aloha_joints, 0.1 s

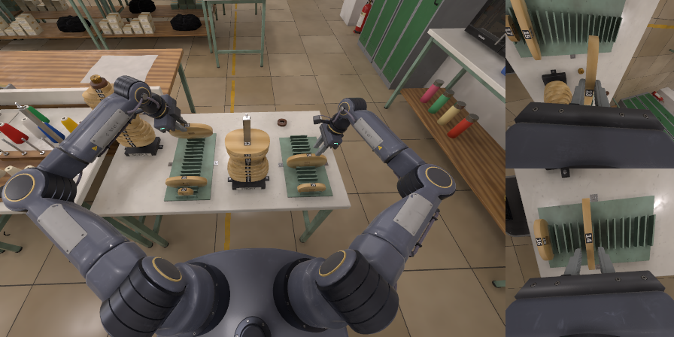R joints 48 75 80 69 103 -87 -70, 577 -297 133, 0 26 -97, 100 0 0, 31. L joints 48 66 90 83 100 -78 -59, 600 239 265, 35 -28 -90, 93 2 36, 17. Torso joints 535. Base. Camera 45 -2 789, 56 -2 -83, -3 -100 0
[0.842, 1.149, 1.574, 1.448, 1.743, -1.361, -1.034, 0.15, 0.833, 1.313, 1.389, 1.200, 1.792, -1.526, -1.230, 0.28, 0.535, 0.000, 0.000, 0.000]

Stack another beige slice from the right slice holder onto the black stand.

[0.904, 1.109, 1.645, 1.623, 1.667, -1.243, -0.925, 0.00, 0.833, 1.313, 1.389, 1.200, 1.792, -1.526, -1.230, 0.28, 0.535, 0.000, 0.000, 0.000]
